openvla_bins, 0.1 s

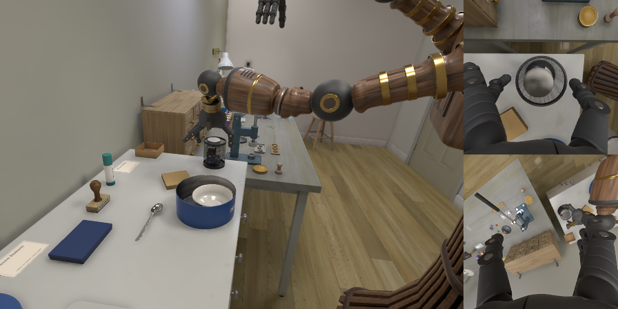R 140 -439 836, -7 91 40, -51 32 -80, 126, tips 0 -75 145, 23 74 147, 0 74 147, -23 74 147. L -61 -46 912, 1 70 71, 98 14 -14, 100, tips 0 59 145, 23 -99 133, 0 -58 147, -23 -102 129. Camera 1274, 7 -91 -40

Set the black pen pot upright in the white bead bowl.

128 128 128 128 128 128 255 128 128 128 128 128 128 128 128 128 128 128 128 128 128 129 128 128 128 203 128 128 128 128 128 128 128 128 128 128 128 128
